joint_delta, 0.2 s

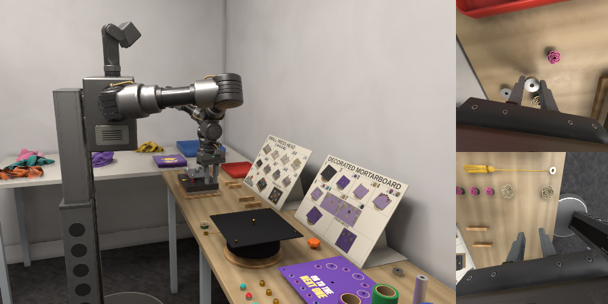R joints 100 24 -114 124 -68 -3 80, 418 -168 167, 0 0 -100, -95 -31 0, 29. L joints 84 51 -117 81 -59 1 -77, 519 464 44, 0 0 -100, -31 -95 -1, 28. Torso joints 826. Base. Camera 131 -1496 611, 25 94 -23, 97 -26 1

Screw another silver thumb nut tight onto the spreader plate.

R500501500499500500499500 L522510560621416459796492 B500500500
